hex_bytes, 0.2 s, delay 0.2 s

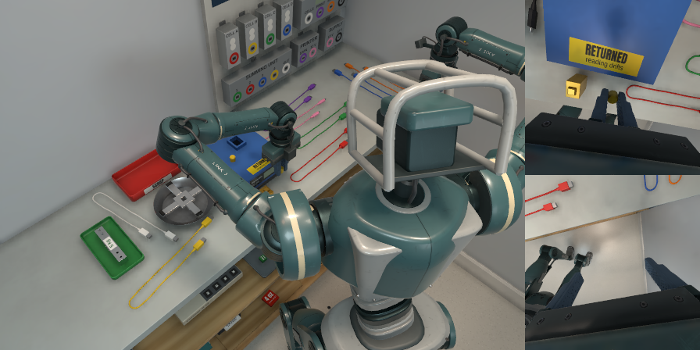R 482 794 987, 1 100 -1, 73 0 69, 110. L 34 925 820, 0 100 1, 73 0 68, 17. Base. Camera 1003, -2 76 65, 100 2 0

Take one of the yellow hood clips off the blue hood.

8008008008008008000007F97FC920800800800FFB800800800
